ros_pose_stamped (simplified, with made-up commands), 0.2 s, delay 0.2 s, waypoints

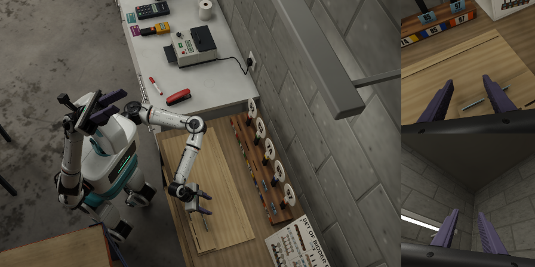R 314 -107 1121, 63 13 77, 21 -98 0, 42. L 547 92 107, 52 29 -80, 48 -88 -1, 65. Base. Camera 765 -546 2058, -20 44 -88, 87 48 4
right_pose: {position: {x: 0.3137, y: -0.1070, z: 1.1211}, orientation: {x: -0.341, y: -0.036, z: -0.934, w: 0.098}}
right_gripper: {position: 0.0423}
left_pose: {position: {x: 0.5466, y: 0.0919, z: 0.1075}, orientation: {x: -0.919, y: -0.234, z: -0.305, w: 0.081}}
left_gripper: {position: 0.0647}
base: {forward: 0.0000, left: 0.0000, turn_left: 0.000}

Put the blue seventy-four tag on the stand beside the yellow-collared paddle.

right_pose: {position: {x: 0.3135, y: -0.1067, z: 1.1210}, orientation: {x: -0.340, y: -0.036, z: -0.935, w: 0.098}}
left_pose: {position: {x: 0.5588, y: 0.0226, z: 0.1028}, orientation: {x: -0.884, y: -0.348, z: -0.291, w: 0.113}}
